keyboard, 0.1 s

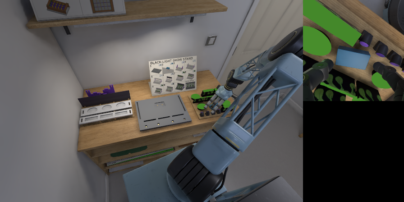R 520 852 695, -9 100 4, -74 -4 -67, 86, tips 0 -56 176, 30 123 159, 0 54 178, -30 123 159. Base. Camera 1780, 0 77 64, 100 0 0

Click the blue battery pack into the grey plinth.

> f7 z2
